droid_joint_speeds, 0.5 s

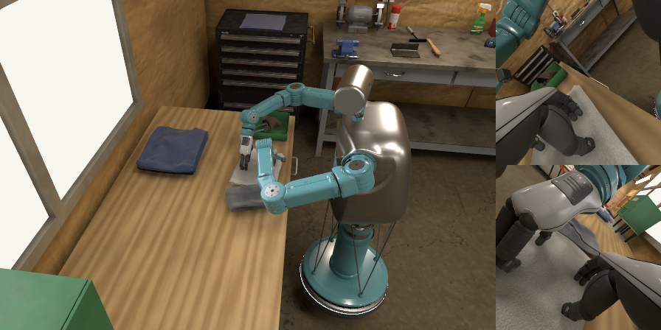R joints 93 31 -89 82 107 -55 -44, 553 -67 841, 0 0 -100, 7 100 0, 47, tips 15 16 124, 21 78 125, 4 77 125. L joints 83 19 -80 100 82 -61 -17, 435 -59 842, 0 0 -100, 6 100 0, 46, tips 15 -16 124, 21 -77 125, 4 -77 125. Torso joints 213. Base. Camera 299 1286 1979, 14 -76 -64, -98 -19 1

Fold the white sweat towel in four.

[-0.02, -0.01, 0.00, -0.02, -0.01, 0.01, -0.01, 0.60, 0.001, 0.017, -0.002, 0.000, -0.012, -0.001, 0.000, -0.006, -0.001, -0.02, 0.00, -0.01, -0.01, -0.01, 0.01, -0.01, 0.61, 0.001, -0.016, -0.002, 0.000, 0.011, -0.001, 0.001, 0.007, -0.002, -0.001, 0.000, 0.000, 0.000]
